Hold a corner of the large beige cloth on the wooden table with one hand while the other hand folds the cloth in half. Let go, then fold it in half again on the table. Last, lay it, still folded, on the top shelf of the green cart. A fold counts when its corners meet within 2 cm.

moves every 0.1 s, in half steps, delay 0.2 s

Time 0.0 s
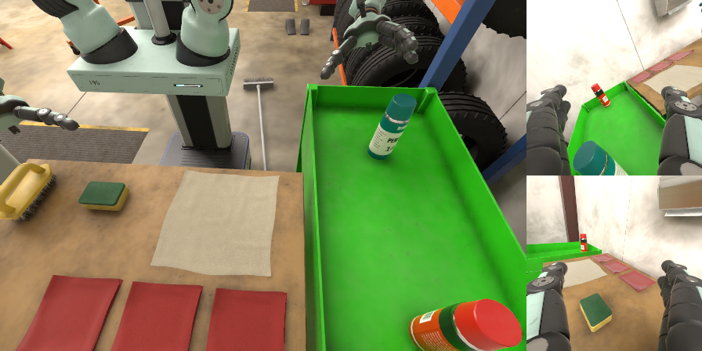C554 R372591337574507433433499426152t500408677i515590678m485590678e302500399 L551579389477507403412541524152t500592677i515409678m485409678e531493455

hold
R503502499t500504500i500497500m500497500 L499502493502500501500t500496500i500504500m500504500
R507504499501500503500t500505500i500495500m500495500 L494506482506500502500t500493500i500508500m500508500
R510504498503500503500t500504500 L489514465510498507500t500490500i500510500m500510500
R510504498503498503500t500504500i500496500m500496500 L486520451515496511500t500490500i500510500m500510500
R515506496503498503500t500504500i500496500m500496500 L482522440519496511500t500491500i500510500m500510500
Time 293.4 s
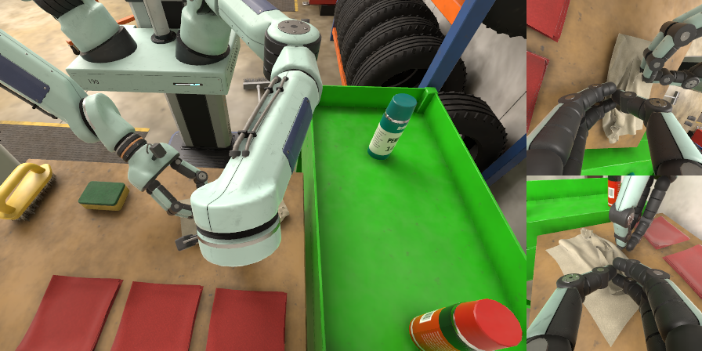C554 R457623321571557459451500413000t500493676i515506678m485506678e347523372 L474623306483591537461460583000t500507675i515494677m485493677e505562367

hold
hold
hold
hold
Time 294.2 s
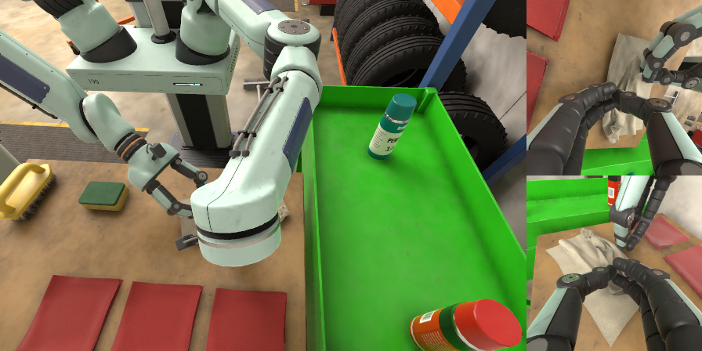C554 R457623321571557459451500413000t500493676i515506678m485506678e347523372 L474623306483591537461460583000t500507675i515494677m485493677e505562367

R506508502 L504504502e502510501
R507514503 L506506502
R508516501 L507506503
R508518501 L506504502
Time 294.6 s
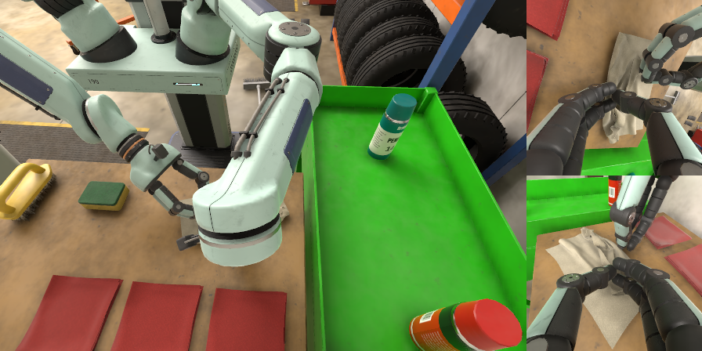C554 R458624321571557460451500413000t500493676i515506678m485506678e348523372 L474624306483591537461460583000t500507675i515494677m485493677e506563368

R504516500 L502504501502498501500
R500516500 L498506504
R498512499 L498510506502498501500
Rt500511495i500490495m500490495 L499514508504498502500
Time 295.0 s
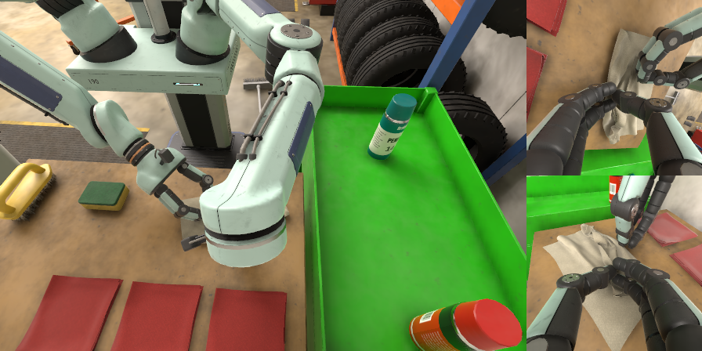C554 R460628322571557460451500413000t500493676i515506678m485506678e350526371 L475625307482591537460459582000t500507675i515494677m485493677e506564368

R500502500t500521489i500482491m500482491 L499516508504496502500t500495498i500506498m500504498
Rt500525485i500479488m500479488 L498516510504496502500t500485492i500514494m500512494
R499502502i500480489m500480489 L498514510504496502500t500476486i500521489m500519490
L499514508t500476486m500518491
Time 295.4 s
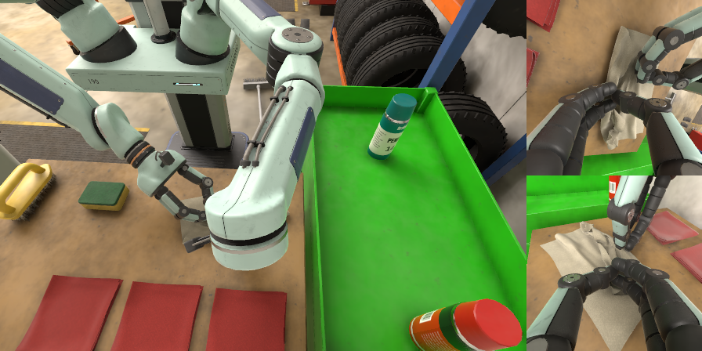C554 R460630321571557459451500413000t500496675i515504677m485504677e350528370 L475628309480590539459457580000t500506675i515495677m485494677e507566368

L497514507501498503500i500520490
L498512506501498503500t500478487
L499510502
L500506500
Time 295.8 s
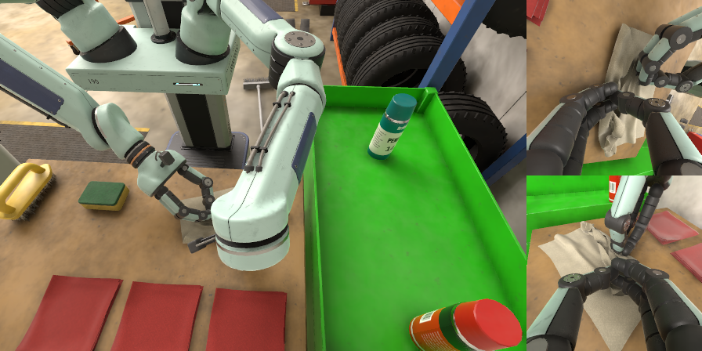C554 R459630322571557459451500413000t500497674i515504677m485504677e350528370 L474631310478589540458455579000t500504674i515497677m485496676e508568369

L499504502
hold
hold
R498500499
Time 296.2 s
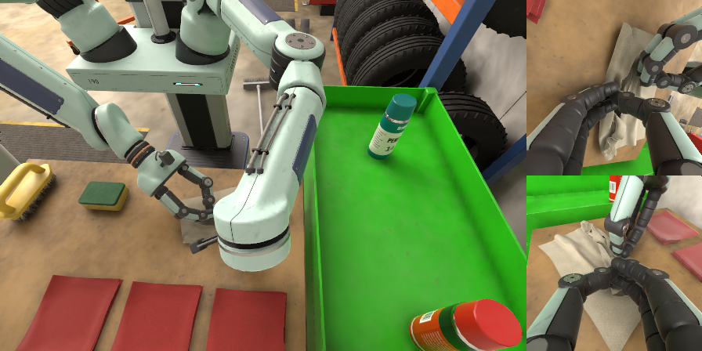C554 R459630322571557459451500413000t500497674i515504677m485504677e350528370 L474632311478589540458455578000t500504674i515497677m485496676e509569370

R496500500
R492500503
R489500504 L500502500
R488500503
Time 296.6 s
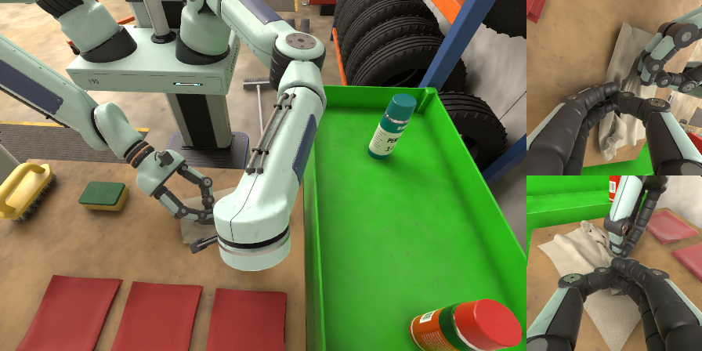C554 R459630322571557459451500413000t500497674i515504677m485504677e349528370 L474632311478589540458455578000t500504674i515497677m485496676e509569370

R486500503
R486500503
R488500503
R488502503
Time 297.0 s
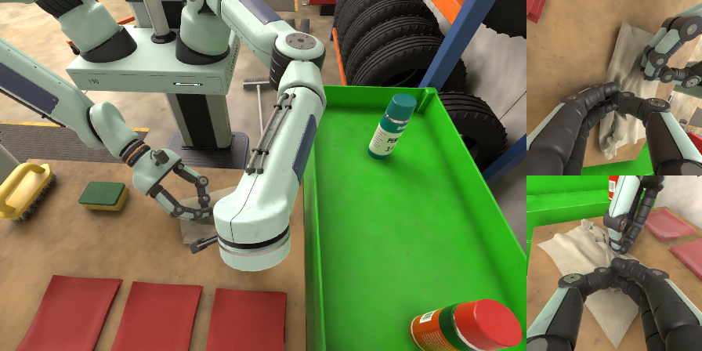C554 R457630323571557459451500413000t500497674i515504677m485504677e347527370 L474632311478589540458455578000t500504674i515497677m485496676e509569370

R488502503
R486500503
R485502504
R485502504
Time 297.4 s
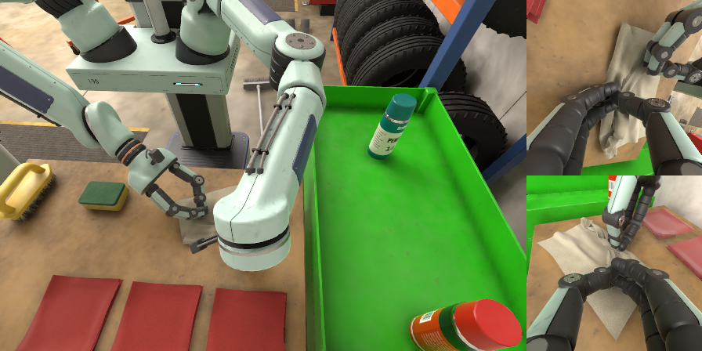C554 R454630323571557459451500413000t500497674i515504677m485504677e344527370 L474632311478589540458455578000t500504674i515497677m485496676e509569370

R488502503
R490502502
hold
R496502500
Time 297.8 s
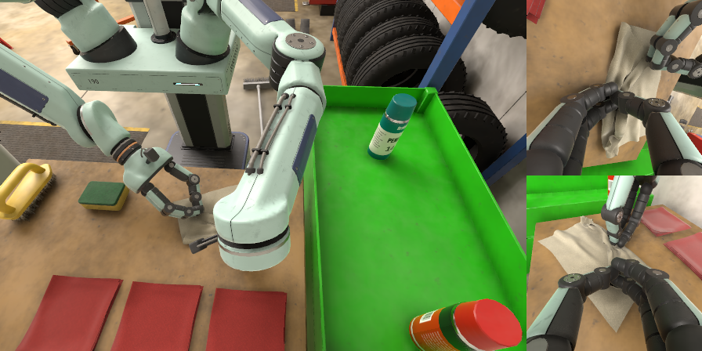C554 R451630324571557459451500413000t500497674i515504677m485504677e342527371 L474632311478589540458455578000t500504674i515497677m485496676e509569370

hold
hold
hold
hold
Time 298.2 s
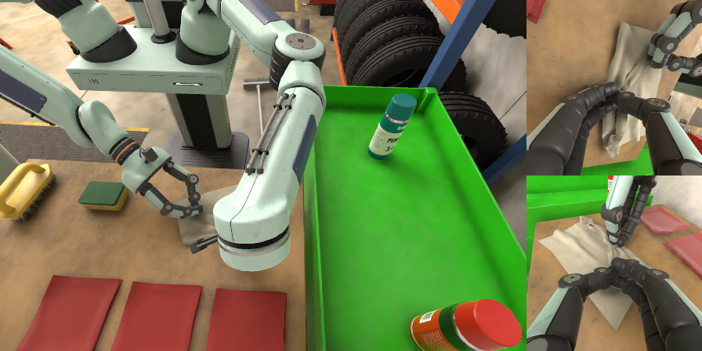C554 R451630324572557459451500413000t500497674i515504677m485504677e341527371 L474632311478589540458454578000t500504674i515497677m485496676e509569370

hold
hold
hold
hold
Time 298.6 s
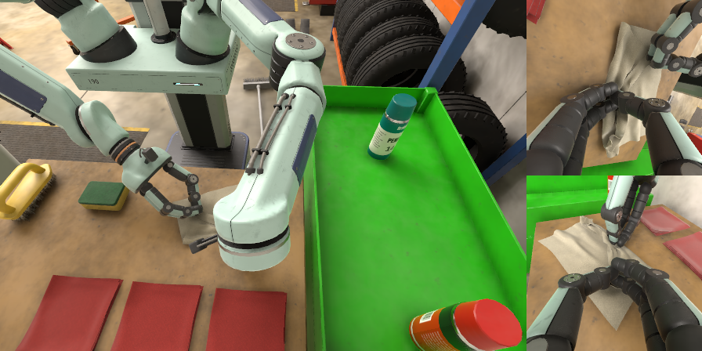C554 R451630324572557459451500413000t500497674i515504677m485504677e341527371 L474632311478589540458454578000t500504674i515497677m485496676e509569370

hold
hold
hold
hold
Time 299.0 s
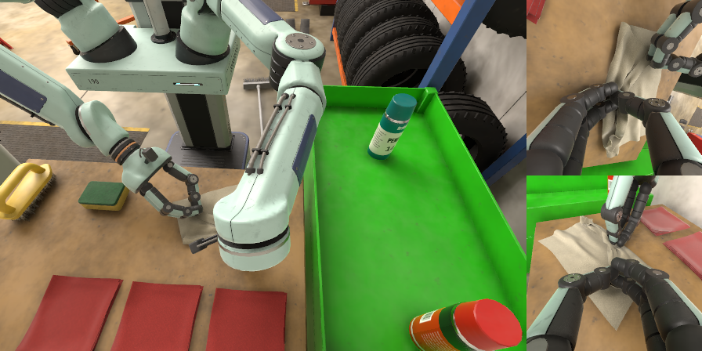C554 R451630324572557459451500413000t500497674i515504677m485504677e341527371 L474632311478589540458454578000t500504674i515497677m485496676e509569370

hold
hold
hold
hold
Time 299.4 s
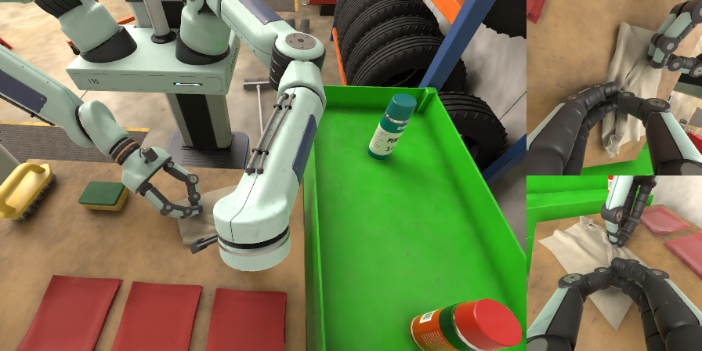C554 R451630324572557459451500413000t500497674i515504677m485504677e341527371 L474632311478589540458454578000t500504674i515497677m485496676e509569370

hold
hold
hold
hold
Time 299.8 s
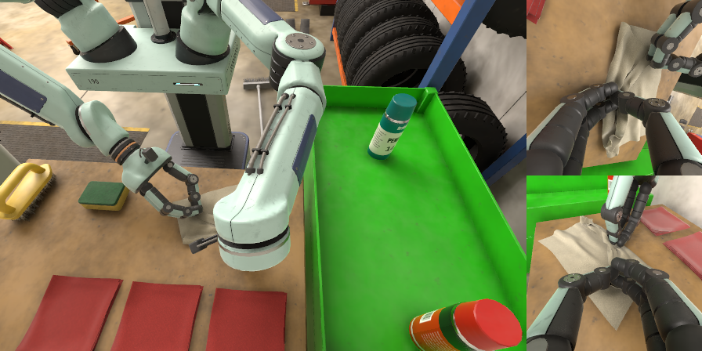C554 R451630324572557459451500413000t500497674i515504677m485504677e341527371 L474632311478589540458454578000t500504674i515497677m485496676e509569370

hold
hold
hold
hold
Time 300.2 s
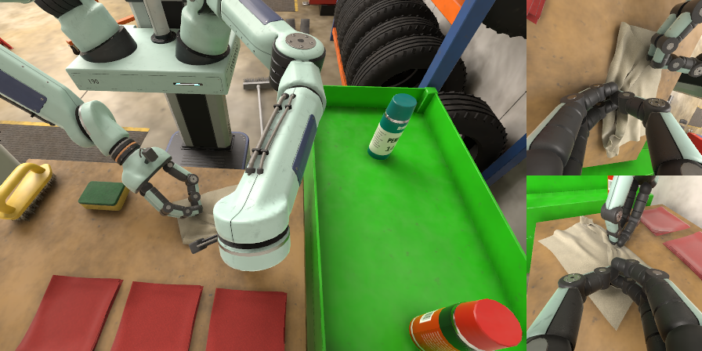C554 R451630324572557459451500413000t500497674i515504677m485504677e341527371 L474632311478589540458454578000t500504674i515497677m485496676e509569370

hold
hold
hold
hold
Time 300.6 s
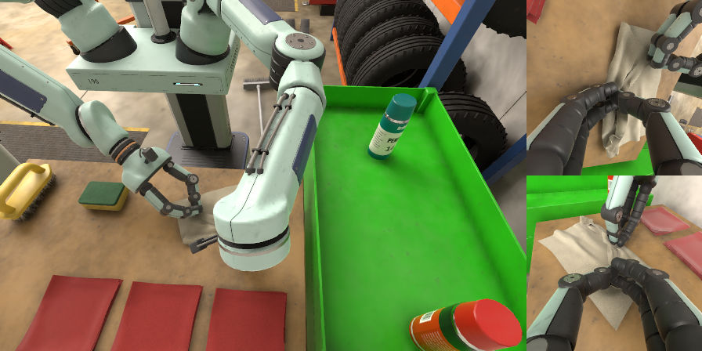C554 R451630324572557459451500413000t500497674i515504677m485504677e341527371 L474632311478589540458454578000t500504674i515497677m485496676e509569370

hold
hold
hold
hold
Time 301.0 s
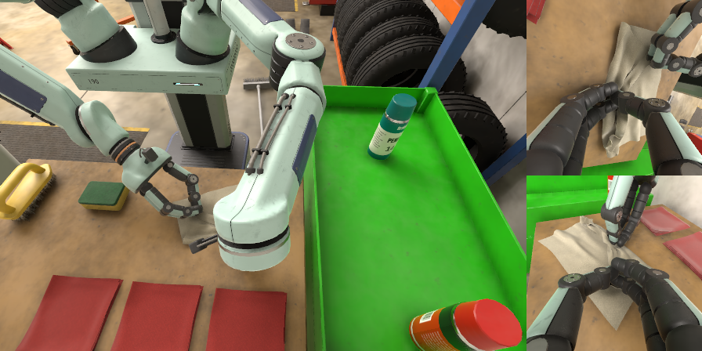C554 R451630324572557459451500413000t500497674i515504677m485504677e341527371 L474632311478589540458454578000t500504674i515497677m485496676e509569370

hold
L500504500
R497504501 L500506500
R497504503 L498506499501502498500
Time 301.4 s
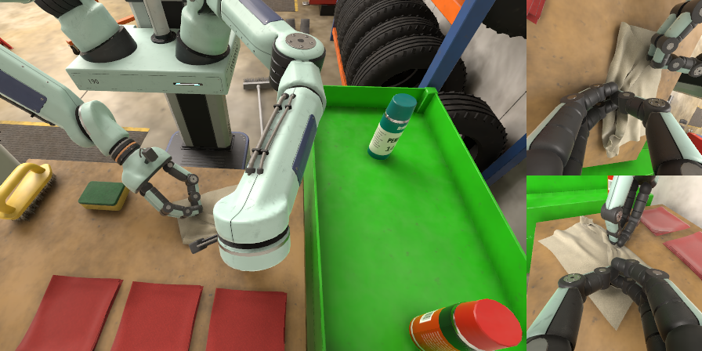C554 R451630324572557459451500413000t500497674i515504677m485504677e341527371 L474632311478589540458454578000t500504674i515497677m485496676e509569370

R496506505 L494506499501506498500
R493506506 L489506500500510500500
R490504509 L485506500500512500500
R487504510 L483506499500512500500
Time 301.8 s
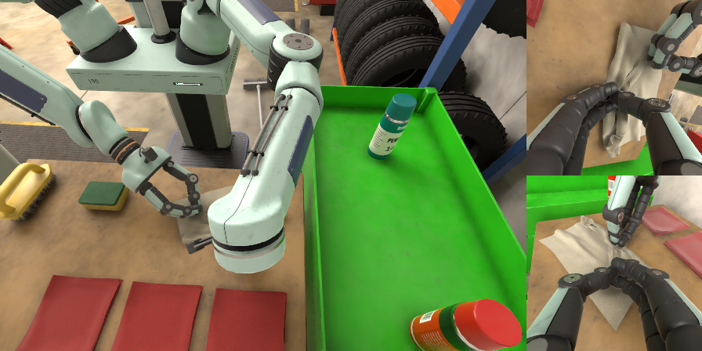C554 R450630324572557459451500413000t500497674i515504677m485504677e341527371 L473632311479589540459455579000t500504674i515497677m485497676e508569369

R487506510 L481506498500514500500
R487504510 L483506499500514500500
R489504511 L483506499500514500500
R490506509 L483506499500512500500
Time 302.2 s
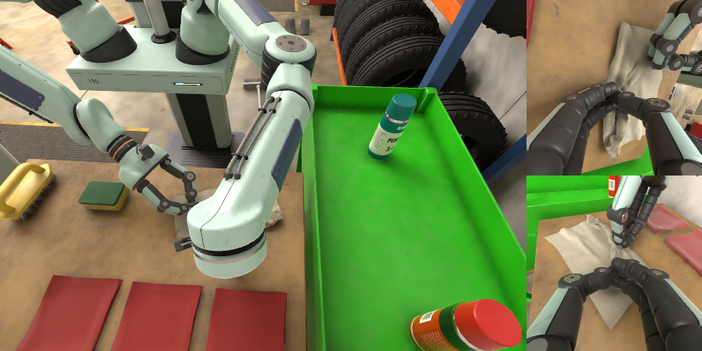C554 R448630326572557459451500413000t500497674i515504677m485504677e339526371 L470632310483589542466455583000t500504674i515497677m485497676e504569367

R493504506 L487506501500510500500
R494504504 L493506501e492512494
R497504503 L496506500
L498506499500502500500
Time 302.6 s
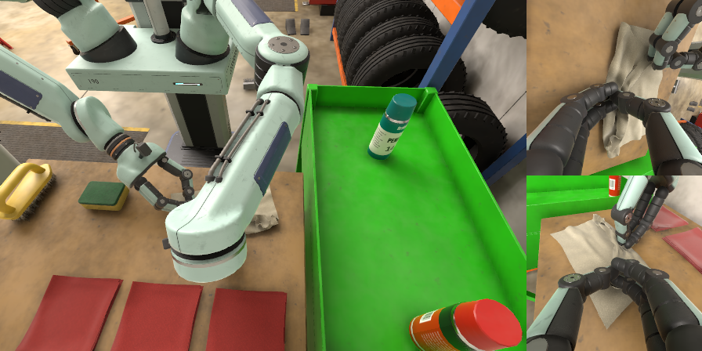C554 R446630328572557459451500413000t500497674i515504677m485504677e337526371 L467632310487589543474455585000t500504674i515497677m485497676e501569365

hold
hold
hold
hold
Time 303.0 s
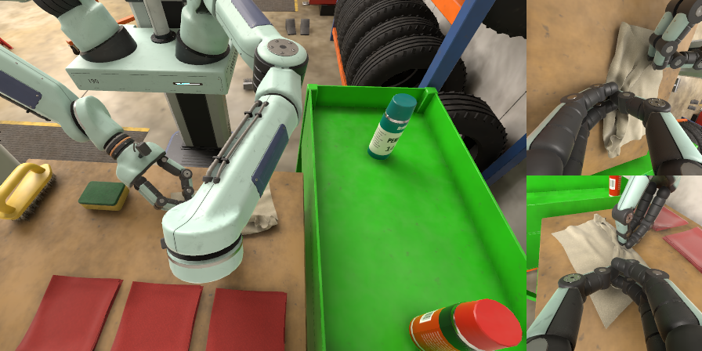C554 R446630328571557459451500413000t500497674i515504677m485504677e337526371 L466632310487589543475455586000t500504674i515498677m485497676e500570365

hold
hold
hold
hold
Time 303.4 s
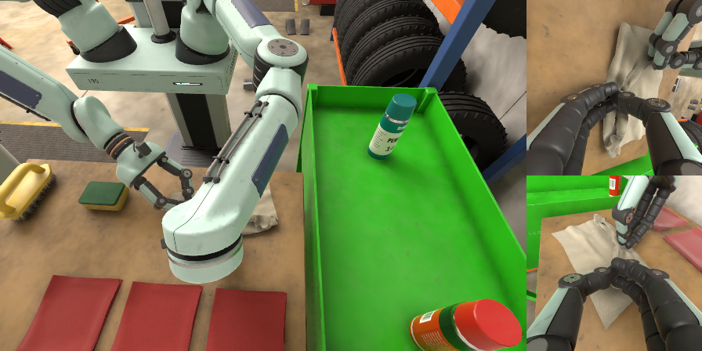C554 R446630328571557459451500413000t500497674i515504677m485504677e337526371 L466632310487589543475455586000t500504674i515498677m485497676e500570365

hold
hold
hold
hold
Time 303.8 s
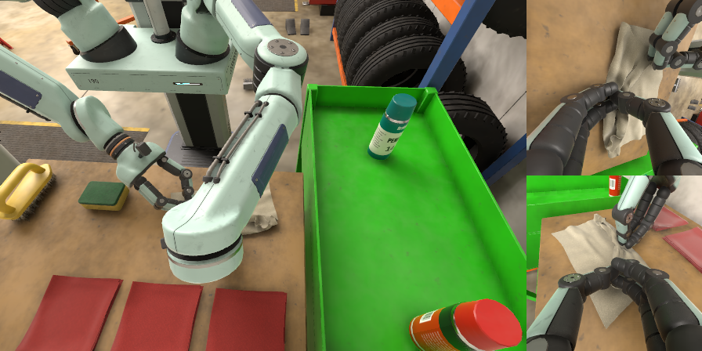C554 R446630328571557459451500413000t500497674i515504677m485504677e337526371 L466632310487589543475455586000t500504674i515498677m485497676e500570365

hold
hold
hold
hold
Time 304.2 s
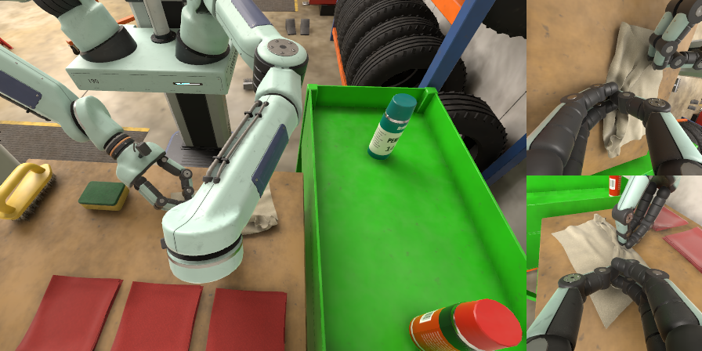C554 R446630328571557459451500413000t500497674i515504677m485504677e337526371 L466632310487589543475455586000t500504674i515498677m485497676e500570365

hold
hold
hold
hold
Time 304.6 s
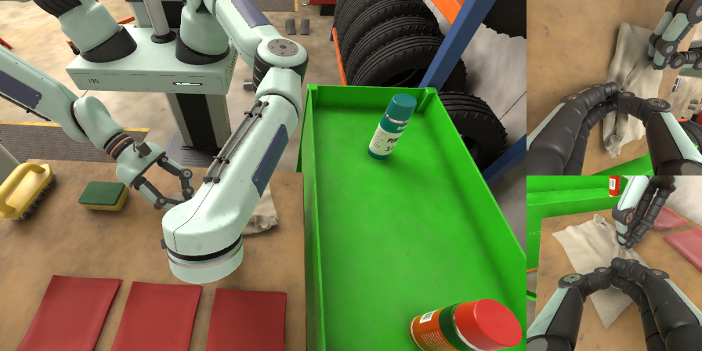C554 R446630328571557459451500413000t500497674i515504677m485504677e337526371 L466632310487589543475455586000t500504674i515498677m485497676e500570365

hold
hold
hold
hold
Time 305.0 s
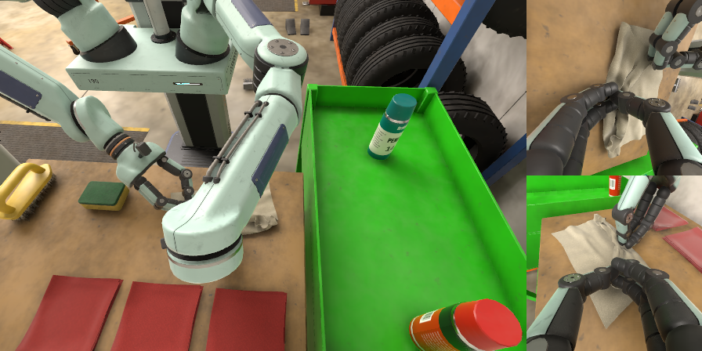C554 R446630328571557459451500413000t500497674i515504677m485504677e337526371 L466632310487589543475455586000t500504674i515498677m485497676e500570365

hold
hold
hold
hold
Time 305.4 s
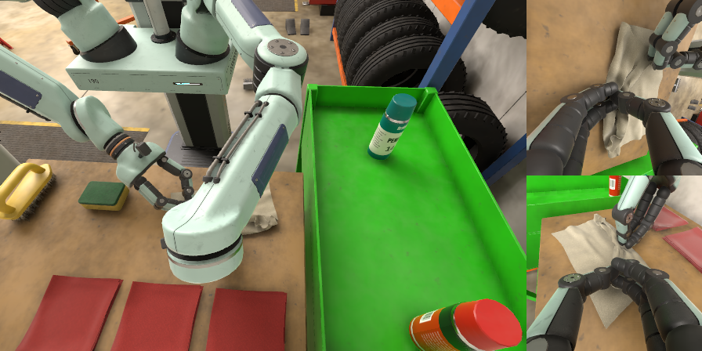C554 R446630328571557459451500413000t500497674i515504677m485504677e337526371 L466632310487589543475455586000t500504674i515498677m485497676e500570365

hold
hold
hold
hold
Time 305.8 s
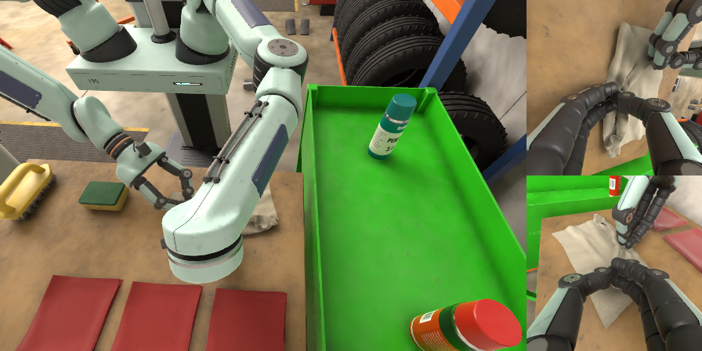C554 R446630328571557459451500413000t500497674i515504677m485504677e337526371 L466632310487589543475455586000t500504674i515498677m485497676e500570365

R500500500t500521488i500482491m500482491 L501502498
R500492500t500507495i500495496m500495496 L502494496498500499500
R500480500t500485501i500515500m500515500 L501484494494500498500
R500470500t500477502i500524501m500524501 L502472490493500497500
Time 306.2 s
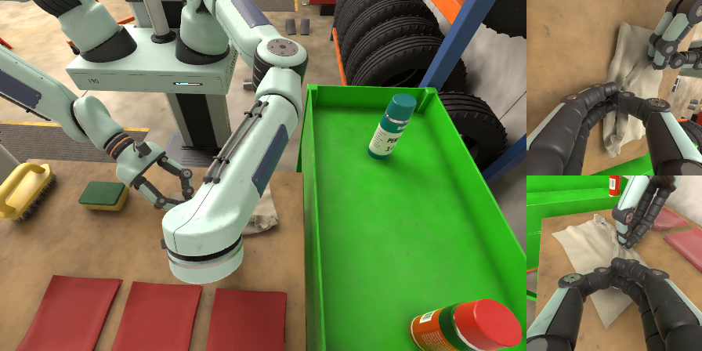C554 R446629328571557459451500413000t500497674i515504677m485504677e337525371 L466632310487589543475455586000t500504674i515497677m485497676e500570365

R501466503502502501500t500478503 L510464487490498498500
R502470505504504500500t500483501i500515501m500515501 L522462485488498497500
R506476507512512498500 L542460483486496496500
R504484511517518496500t500495500 L560456482485494496500
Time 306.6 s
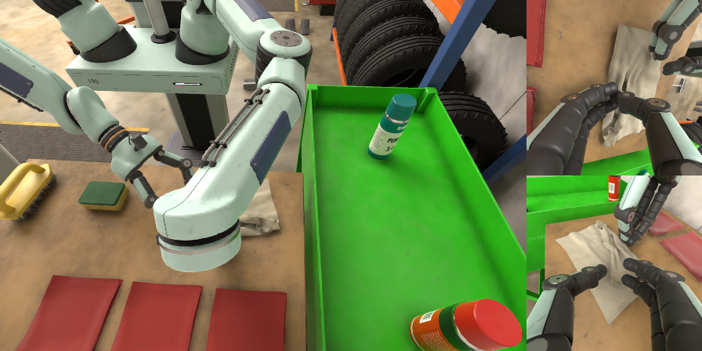C554 R446623328571558459450501414028t500475676i515526678m485526678e337520373 L468626307489592538474461588000t500504674i515497677m485496676e502566366

R507486514521522496500 L571452481483494495500t500485492i500512494m500510495e541482520
R506490516524524495500 L576452480483494495500
R508490517524526495500 L580458482483492495500
R508492517524526495500 L585464484485490494500t500486493i500512494
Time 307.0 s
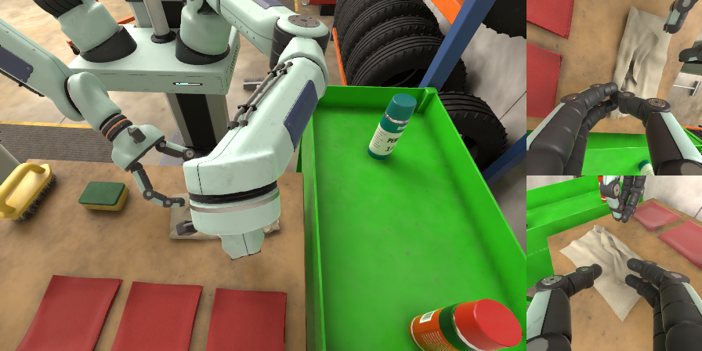C554 R447620331567561458439513422040t500468676i515530678m485530678e341514376 L481617303491596526469472591000t500504674i515497677m485496676e509561369

R509490515524526495500 L592472487487488494500t500490495i500508496m500506497
R507490514524526495500 L598478490489488495500t500495497i500504498m500503499e533498525
R509492515524526495500 L599482492490488493500t500499499i500501499m500499500e529504523
R508492517526526496500 L599482492490488493500t500503500i500498500m500497501
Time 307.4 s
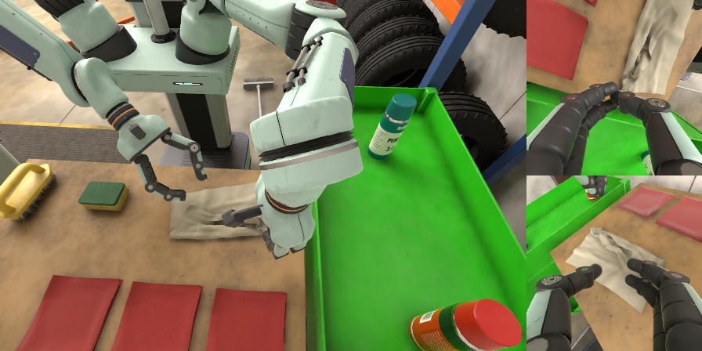C554 R448618334561566457426529439040t500468676i515531678m485530678e347508380 L500610300493599516461483590000t500504675i515496677m485495676e517557375

R506490516526526496500 L595480493490488493500i500498500m500497501
R506490516523526497500 L590482493490488493500
R507492514523524497500 L570488495491492496500
R509492515524524495500 L545492497494494498500
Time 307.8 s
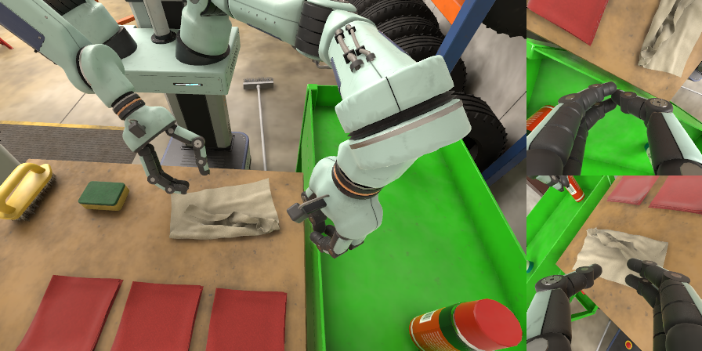C554 R450617337556572459418541460040t500468676i515531678m485530678e353502385 L521606298496600508453491588000t500507674i515495677m485493677e522556379

R508492512524526495500 L520496498
R509492510523526497500 L505498498m500501500
R515494504523528497500
R523496497521528496500
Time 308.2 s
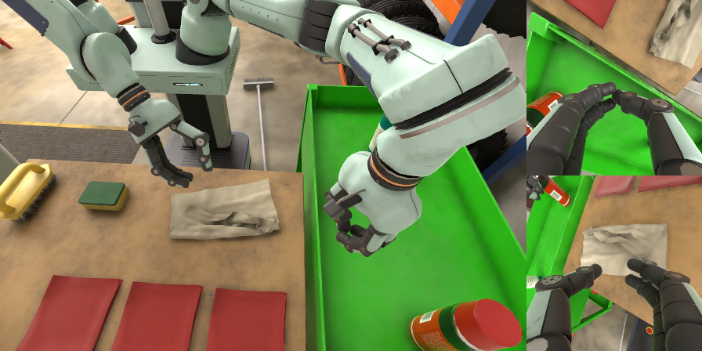C554 R451615340552576461414548481040t500468676i515531678m485530678e361496390 L529604298497600505449494586000t500507675i515494677m485492677e524555380

R527498492519528495500
R530500487517530496500
R532500486517530496500e613496566 Li500501500
R534498486517530496500e614508569 Lt500499501m500501500
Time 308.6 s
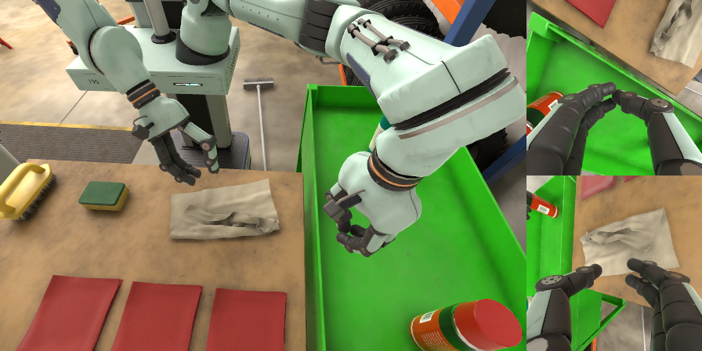C554 R455615340547581464415552506040t500468676i515531678m485530678e375492399 L529604298497600505449494586000t500507675i515494677m485493677e524555380

R530498485519530497500
R530500485519530497500 Lt500499500
R533498484517530496500
R533500484517530496500
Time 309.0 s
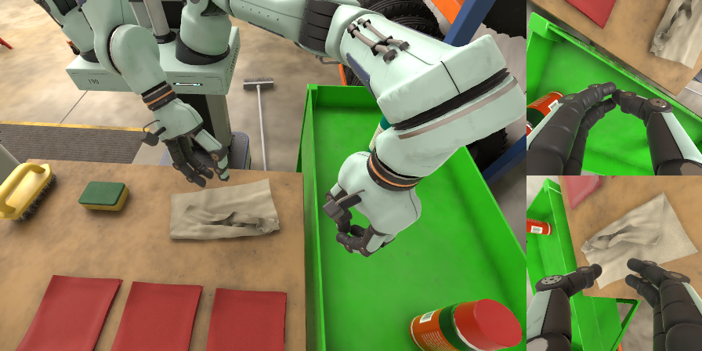C554 R463614336541585466422552535040t500468676i515531678m485530678e398493413 L529604298497600505449494586000t500507676i515494678m485493678e524555380

R531500483518530494500
R531500483516532494500 Lt500499500
R531500478515532496500 Li500502499
R532502477515532496500
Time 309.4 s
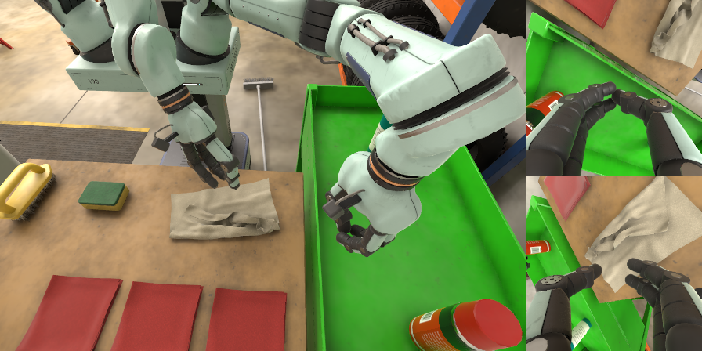C554 R470614333537588469434548558040t500468676i515531678m485530678e414502421 L529604298497600505449494586000t500507675i515494678m485493678e524555380

R534502476513532495500e541556505
R533502475514532493500e536556502
R534502477514532493500e528556495 Lt500499500e500508500
R533504475512532492500
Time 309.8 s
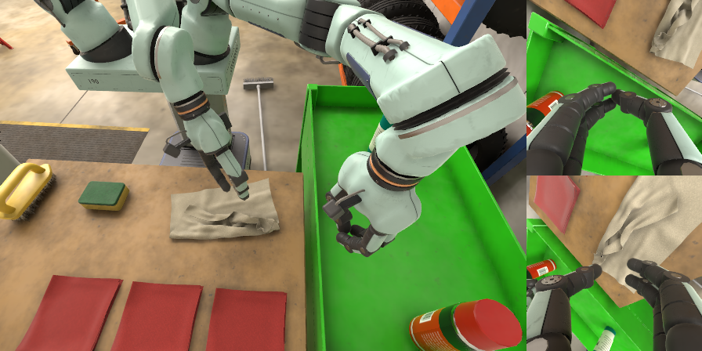C554 R477615328532590471452542577040t500468676i515531678m485530678e424513423 L529604298497600505449494586000t500507675i515494678m485493678e524555381

R533504475511530494500
R529502478511530494500
R522500483511524496500
R514500488506516496500
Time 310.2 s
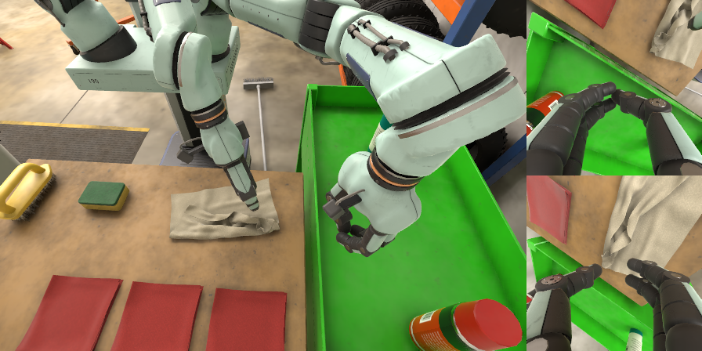C554 R483615324530591472470537588040t500468676i515531678m485530678e429525421 L529604298497600505449494586000t500507676i515494678m485493678e524556380

R508500492
hold
R500500500500500500500
hold
